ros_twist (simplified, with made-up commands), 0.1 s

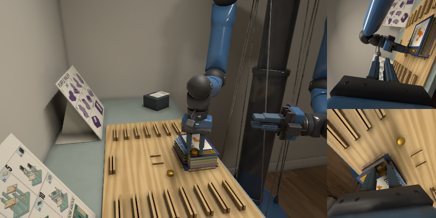R 494 -156 84, 0 0 -100, 31 -95 0, 31. L 439 18 210, 41 -91 4, -10 -8 -99, 16. Base. Camera 1136 71 489, -82 -45 -36, -49 87 1

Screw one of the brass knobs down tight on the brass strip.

right_twist: {linear: {x: -0.009, y: 0.001, z: 0.004}, angular: {x: 0.00, y: 0.01, z: 0.37}}
right_gripper: {position: 0.039}
left_twist: {linear: {x: 0.000, y: 0.000, z: 0.000}, angular: {x: 0.00, y: 0.00, z: 0.00}}
left_gripper: {position: 0.016}
cmd_vel: {linear: {x: 0.000, y: 0.000}, angular: {z: 0.00}}
